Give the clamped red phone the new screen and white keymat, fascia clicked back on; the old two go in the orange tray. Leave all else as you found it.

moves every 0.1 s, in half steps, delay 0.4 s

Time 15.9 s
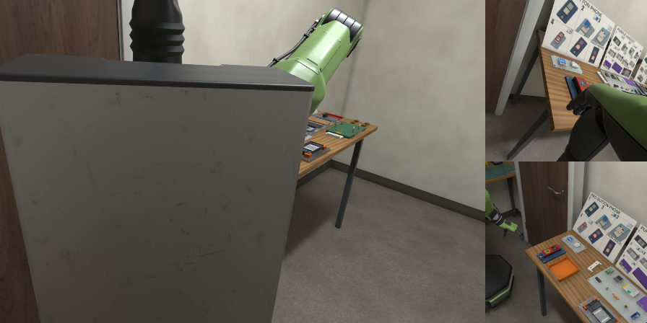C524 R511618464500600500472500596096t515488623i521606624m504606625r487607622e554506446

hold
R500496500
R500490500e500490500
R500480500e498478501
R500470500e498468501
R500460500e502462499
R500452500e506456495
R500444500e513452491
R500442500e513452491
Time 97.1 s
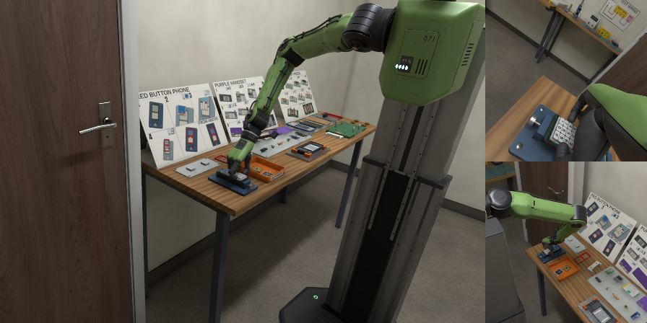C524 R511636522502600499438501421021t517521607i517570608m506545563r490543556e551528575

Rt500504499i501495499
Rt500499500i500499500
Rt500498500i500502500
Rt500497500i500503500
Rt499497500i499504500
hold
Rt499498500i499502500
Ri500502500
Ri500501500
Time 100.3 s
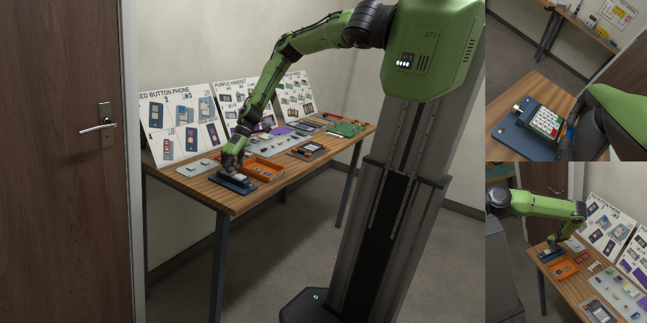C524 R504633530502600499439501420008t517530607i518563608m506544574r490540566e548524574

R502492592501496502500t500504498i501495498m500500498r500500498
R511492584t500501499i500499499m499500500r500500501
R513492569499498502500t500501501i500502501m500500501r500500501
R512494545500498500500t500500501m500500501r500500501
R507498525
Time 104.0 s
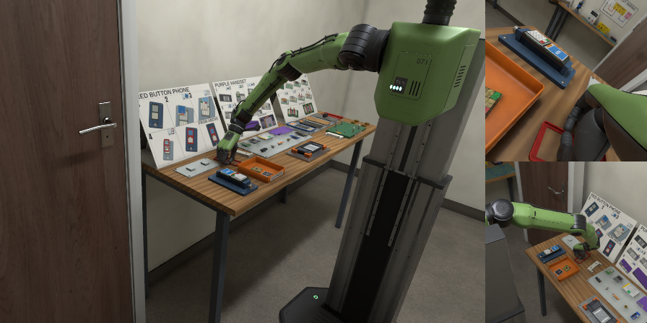C524 R500646569501600500444500417000t517536606i519553608m506544572r490540564e551541575

R500492500e500492500
R500480500m500500497r500501498e500482500
R500472500e500474500
R501478498e500478500
Rm500501499r500501499
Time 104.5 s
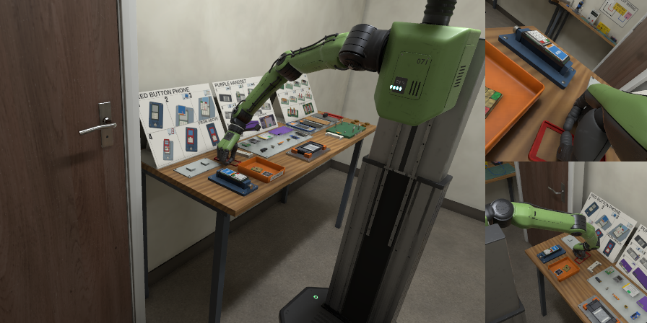C524 R500646569501600500444500417000t518536606i520552608m506544568r490540560e551541575

hold
hold
Rt500503499i500498499
Ri500498499
hold
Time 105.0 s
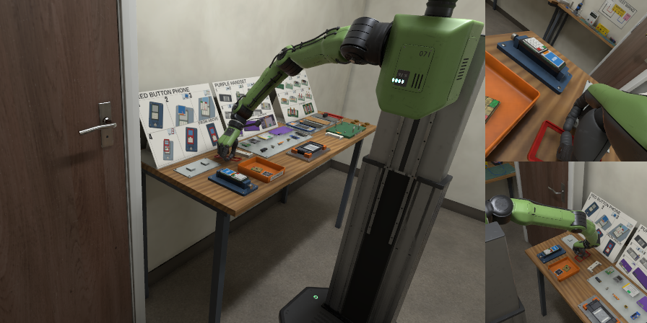C524 R500641569500600500444500417000t518536606i520552608m506544565r490542558e550536575

Rt500502500
R502498501t500495503i499508502m500500502r500499502
R503498503500498500500t498484503i497521502m500501504r500499505
R505498504499498502500t497480503i497526501m500499505r500500507
R507500504499498502500t497482500i497521500m500500506r500499506
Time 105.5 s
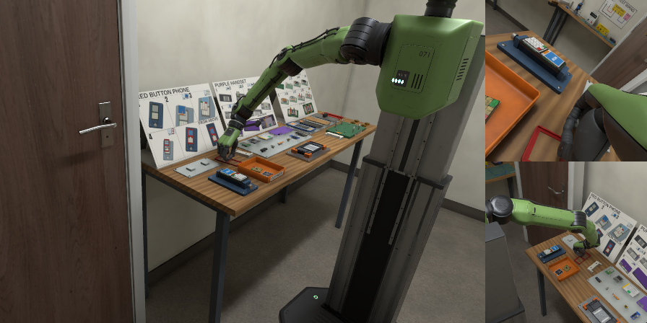C524 R500641569501600500444500417000t518539605i520550607m506545564r490542558e550536575

R507500506499498502500t499489500m500500505r500499504
R506498508500496500500t500495499m500500505
R506498508500496500500t501498500m500499503
R507498506498496499500
R508500507498496501500
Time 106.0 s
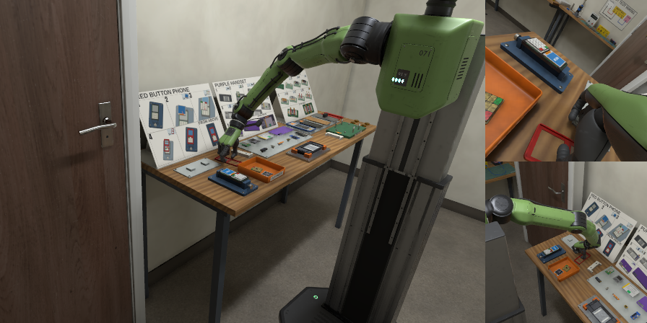C524 R501641570500600499445499416027t515518608i516577608m506544571r490541565e551536575

R508498507
R508498507499498502500
R508498507500498500500
R507498506500496500500
R505498506
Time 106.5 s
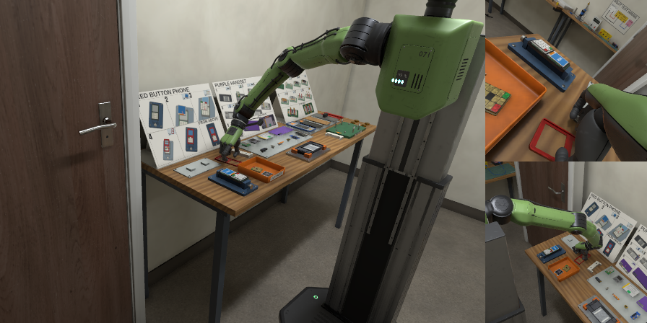C524 R502641572499600498448498415031t516515608i516579608m506543575r490540566e552537576

R503498503498498499500
R504500501
R502500501
hold
hold
